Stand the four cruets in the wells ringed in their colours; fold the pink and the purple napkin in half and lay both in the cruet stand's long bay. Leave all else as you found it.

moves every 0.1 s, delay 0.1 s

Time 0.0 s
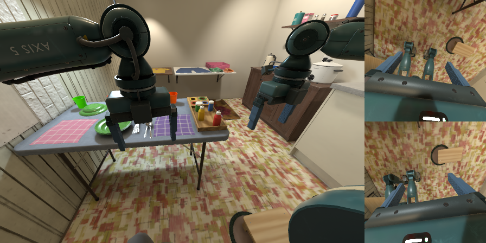C533 R566552327500600501596500529110e618504273 L482552305501600499596500528110e412508278

hold
B501501498
B504502493
B507504485
B511507477
B515509469
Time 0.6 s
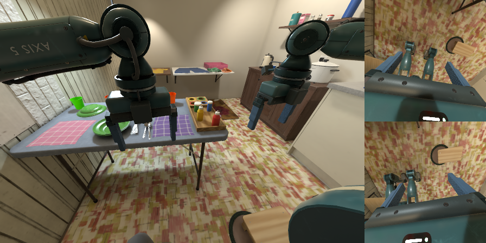C533 R566552327500600501596500529110e618504272 L482552305501600499596500528110e412508279

B519511462
B522512455
B526514449
B529515443
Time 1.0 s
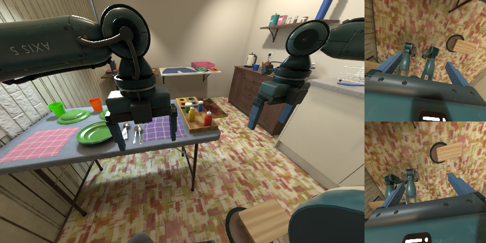C533 R566552327500600501596500529110e618504272 L482552305501600499596500528110e412508281

B531517437
B533518432
B536519428
B538520424
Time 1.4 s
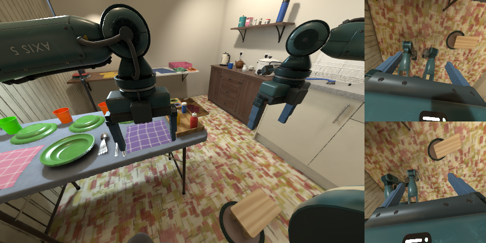C533 R566552327499600501596500529110e618504271 L481552305501600499596500528110e412508282

B540521421
B541521419
B542522416
B542522415
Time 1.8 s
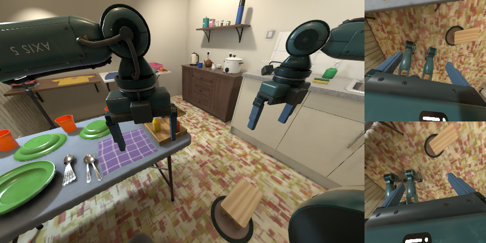C533 R566552327499600501596500529110e618504271 L482552305501600499596500528110e412508283

B543522415
B543522416
B542521417
B541521419
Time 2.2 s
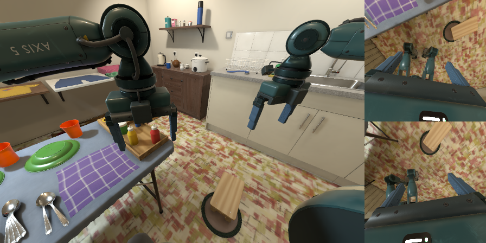C533 R566552327499600501596500529110e618504271 L482552305501600499596500528110e412508282

B539520421
B537520424
B536519428
B534518433
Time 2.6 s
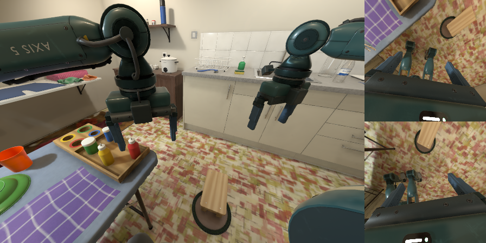C533 R566552327499600501596500529110e618504271 L482552305501600499596500528110e412508282

B531517438
B528515443
B525514449
B522512456
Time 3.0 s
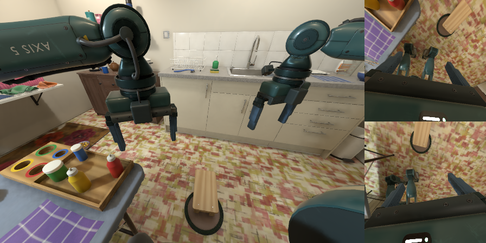C533 R566552327499600501596500529110e618504272 L482552305501600499596500528110e412508281

B518511463
B514509470
B511506477
B508504485
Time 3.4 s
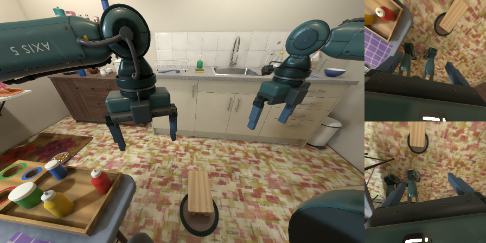C533 R566552327500600501596500529110e618504272 L482552305501600499596500528110e412508279

B504502493
hold
hold
hold
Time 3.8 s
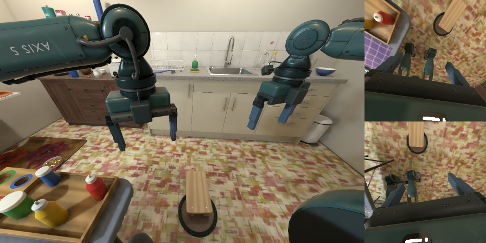C533 R566552327500600501596500529110e618504273 L482552305501600499596500528110e412508278

hold
hold
L489504497500496500460
L476510494500492500500
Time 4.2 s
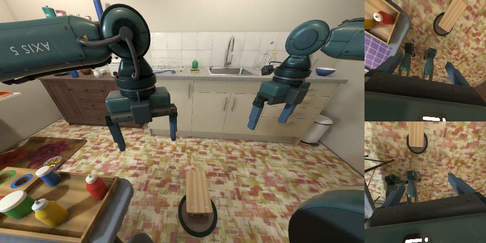C533 R566552327500600501596500529110e618504273 L480552304501600499595500530108e410509277

L462515491500487500500
L454518490500484500500
L450520488500483500500
L449520488500483500500e460513466
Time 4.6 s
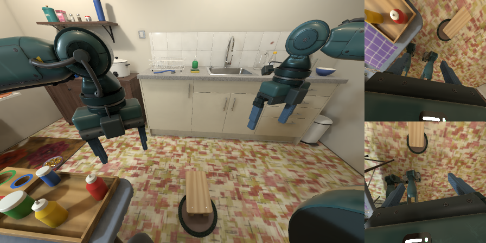C533 R566552327499600500596500529110e618504273 L462560300501600500586499550072e394514268

L449520488500482500500e463513463
L449520488500482500500e466516461
L449520488499482501500e469517460
L448520488499483501500
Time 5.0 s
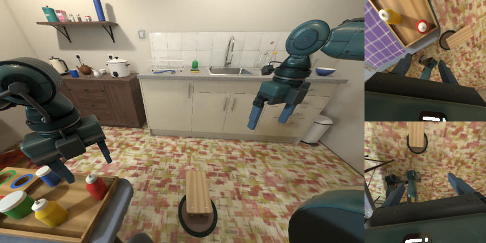C533 R566552327499600501596500529110e618504273 L440568295501600500570499571070e379521251

L448520487500483500500
L449520487500483500500
L451520488500483501500
L454518489500484501500
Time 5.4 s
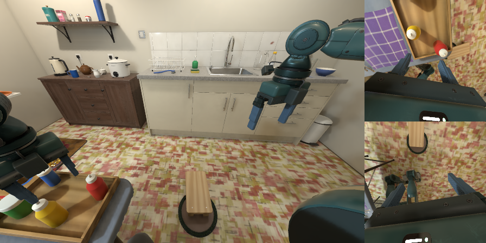C533 R566552327499600501596500529110e618504273 L418577290501600500550499587070e370530232

L464514491500487501500
L475510494500491501500
L487505498
L496501500499499500500
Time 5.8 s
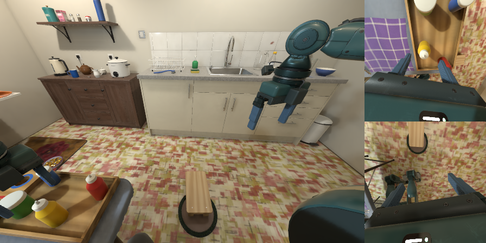C533 R566552327500600501596500529110e618504273 L406582288500600500537500593070e368534223

L500500500
L501500500500500500500
hold
hold
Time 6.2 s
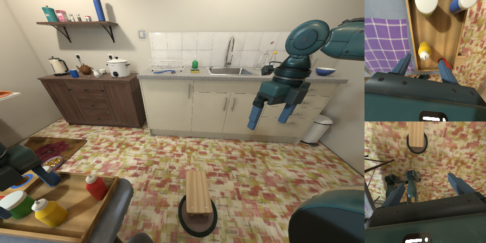C533 R566552327500600501596500529110e618504273 L406582288500600500537500593070e368534223

L501509500
L502519499
L502527499e500504500
L501531499e500504500
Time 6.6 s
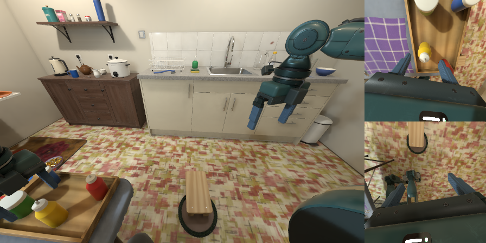C533 R566552327500600501596500529110e618504273 L407589287500600500537500593070e368535223

L501532500
L500531500
L500526500
L500519500
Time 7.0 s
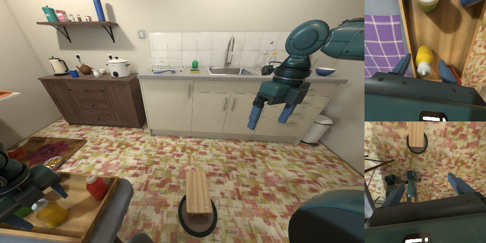C533 R566552327500600501596500529110e618504273 L407602287500600500537500593070e368538223

L500510500
hold
hold
L500499500500500501466
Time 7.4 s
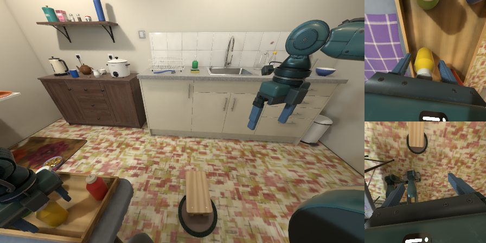C533 R566552327500600501596500529110e618504273 L407604287500600500537500593070e368539224

hold
L500500500500500500500
hold
hold
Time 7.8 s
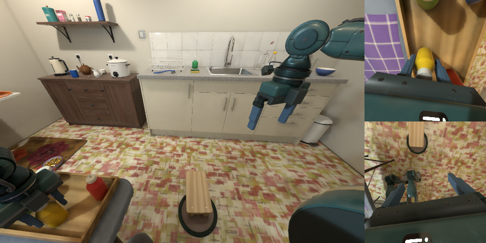C533 R566552327500600501596500529110e618504273 L407604287500600500537500593043e368539224

hold
L500498500
L500489500
L499476500500500500490
L495463501
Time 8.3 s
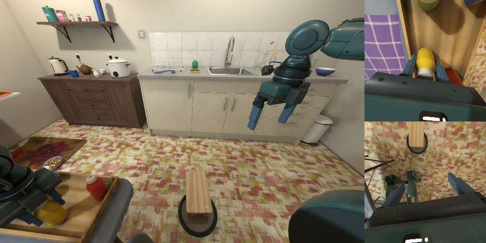C533 R566552327500600500596500529110e618504273 L407599287500600500537500593043e368538223

L489456501
L476459502
L463469503
L453482504
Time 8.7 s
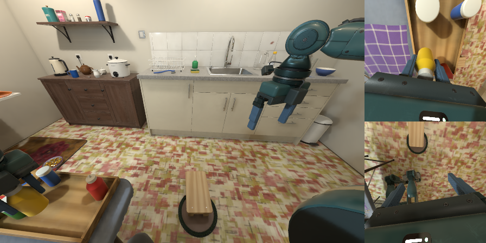C533 R566552327500600501596500529110e618504273 L397583288500600500537500593043e367535219

L449493505
L447498505e500499492
L447500504
L447500504
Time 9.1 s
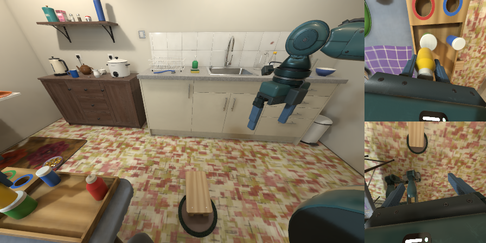C533 R566552327500600501596500529110e618504273 L375581290500600500537500593043e367536216

L446501504
L446500505
L447499505
L447500506
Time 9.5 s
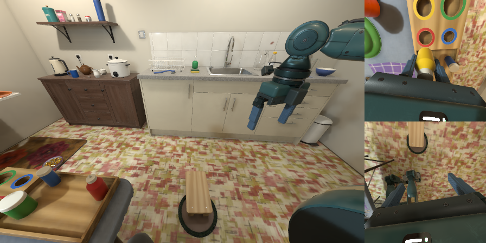C533 R566552327500600501596500529110e618504273 L352581292501600500537500593043e367536219

L448502505
L453507505
L460514504e503497524
L471523504e503502519
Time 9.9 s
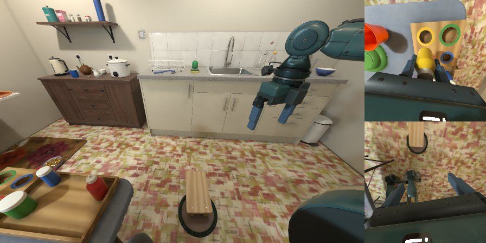C533 R566552327500600501596500529110e618504273 L332584294501600500537500593043e369535229

L482527503
L491528502
L497522501
L500512500
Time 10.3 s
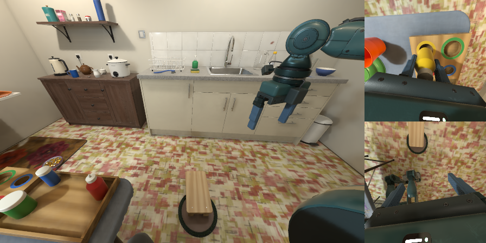C533 R566552327500600501596500529110e618504273 L327595295500600500537500593043e369538232

hold
hold
L500499501
hold
hold
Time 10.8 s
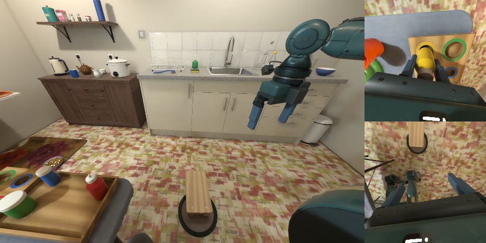C533 R566552327500600501596500529110e618504273 L327596295500600500537500593043e369538232

hold
L500500501
L499501503
L499503504
L499504502
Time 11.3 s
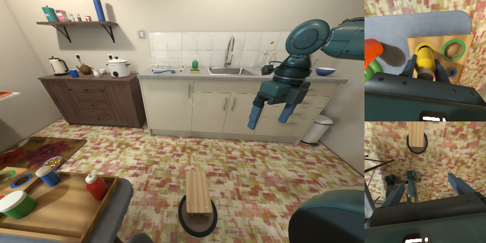C533 R566552327500600501596500529110e618504273 L327597296500600500537500593043e369538234

L500505500
L500505500
L500505500
L500505500
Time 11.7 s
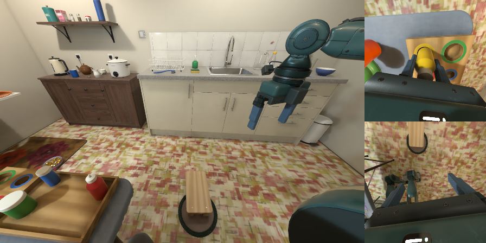C533 R566552327500600501596500529110e618504273 L326599296500600500537500593043e369539234

L500505500
L500505500
L500505500
L500505500
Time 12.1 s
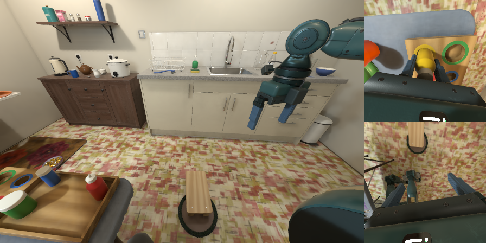C533 R566552327500600501596500529110e618504273 L326601296500600500537500593043e369540234

L500505500
L500505500
L500505500
L500505500
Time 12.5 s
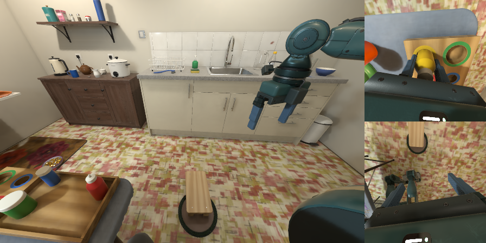C533 R566552327500600501596500529110e618504273 L326604296500600500537500593043e369541235

L500504500
hold
L500500500
hold
hold
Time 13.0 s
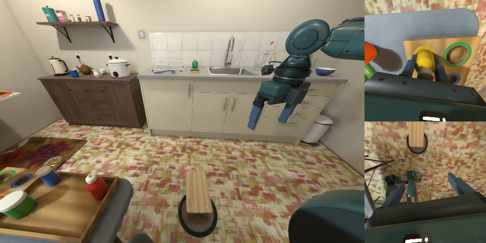C533 R566552327500600501596500529110e618504273 L326604296500600500537500593043e369541235

hold
hold
hold
L500500500500500500523
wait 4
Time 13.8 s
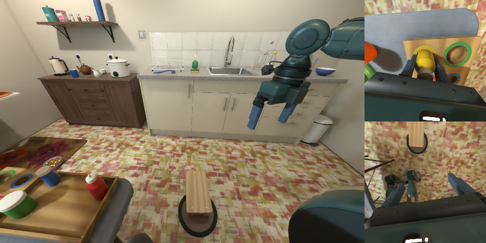C533 R566552327500600501596500529110e618504273 L326604296500600500537500593053e369541234

hold
hold
hold
L500496500
L501486500
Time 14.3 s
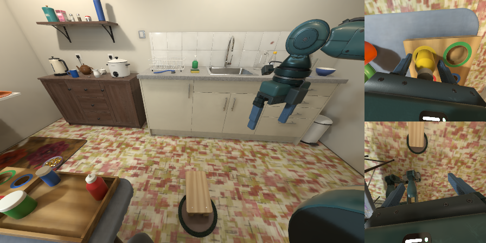C533 R566552327500600501596500529110e618504273 L326604296500600500537500593066e369541234

L506477500500501500515
L516471499501503501500
L528475499502505503500
L539486499502508504500
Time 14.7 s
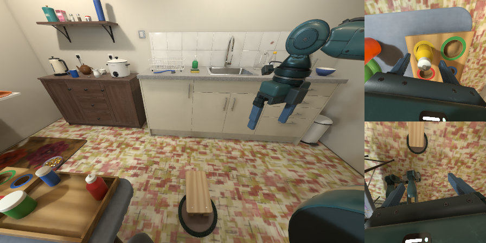C533 R566552327500600500596500529110e618504273 L331594296498600501540499592081e368537227

L546497499502509505500
L548501498503509505500
L548501498503509505500
L548500499503509504500
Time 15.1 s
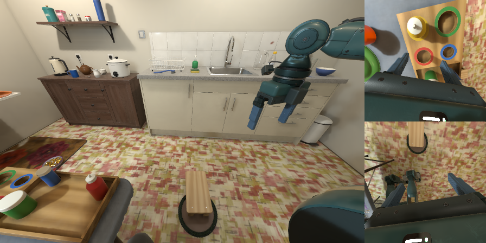C533 R566552327500600500596500529110e618504273 L350592295491599506551499586081e367538216

L547500499503509504500
L544501499502508504500
L536504499502507503500
L523510500501504502500
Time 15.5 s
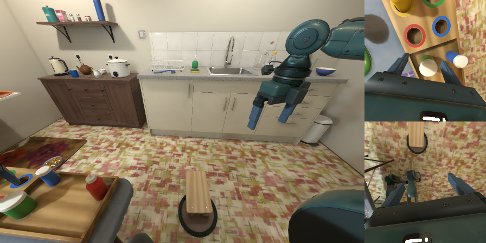C533 R566552327500600500596500529110e618504273 L370592295485598512562500579081e367539213

L510511500
L503506500500501500500
hold
L500500500
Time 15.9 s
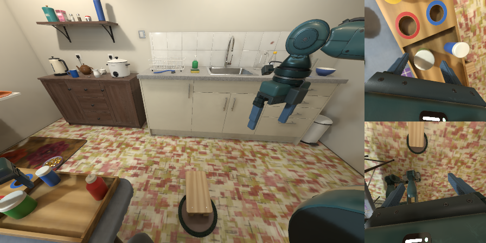C533 R566552327500600501596500529110e618504273 L374595294484598513564501577081e367540213

hold
hold
hold
L498510501
L497519502
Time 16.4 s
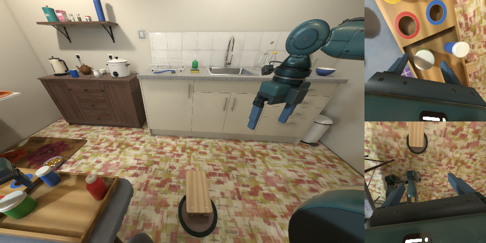C533 R566552327500600501596500529110e618504273 L374596295484598513564500577081e367540214

L498522502
Re500500500 L499518501e500499502
L499511501
hold
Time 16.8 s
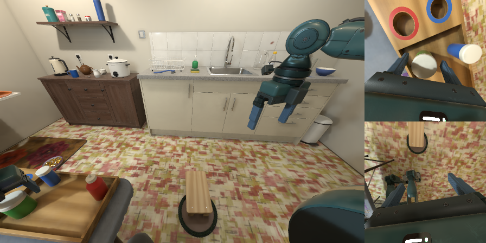C533 R566552327500600501596500529110e618504273 L373604295484598513564500577081e367540215

hold
L501500500500500500466
hold
hold
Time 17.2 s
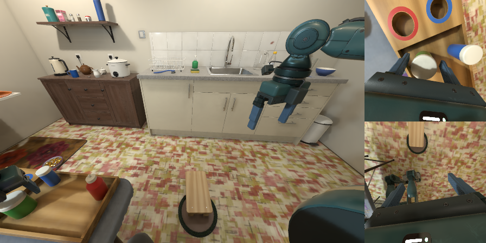C533 R566552327500600501596500529110e618504273 L373604295484598513564500577068e367540215

hold
hold
hold
L500498500
L500489500
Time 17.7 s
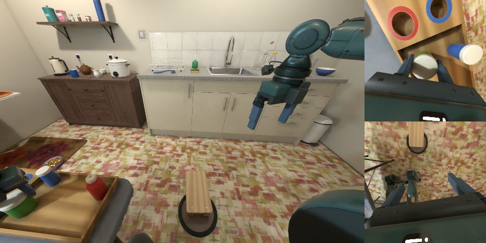C533 R566552327500600501596500529110e618504273 L373604295484598513564500577055e367540215

L497480501
L485479507
L471483515
L462489520
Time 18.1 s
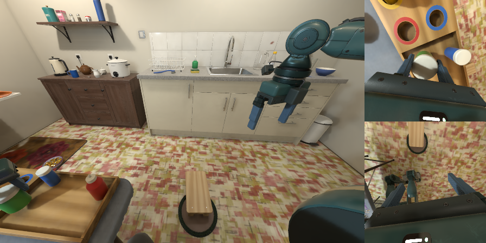C533 R566552327500600501596500529110e618504273 L367596298484598513564500577055e367539217

L457494522
L455497522
L455497523
L455496523
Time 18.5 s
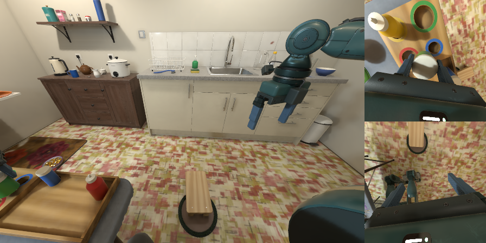C533 R566552327500600501596500529110e618504273 L348594308485598513564500577055e368538227

L456496523
L458497521500499501500
L462498519
L474504513
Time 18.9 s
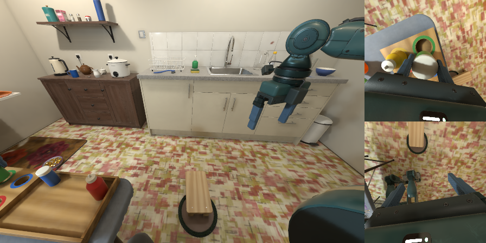C533 R566552327500600501596500529110e618504273 L331593317485598512563500578055e372538243

L487510507
L495509502
L498503501
hold
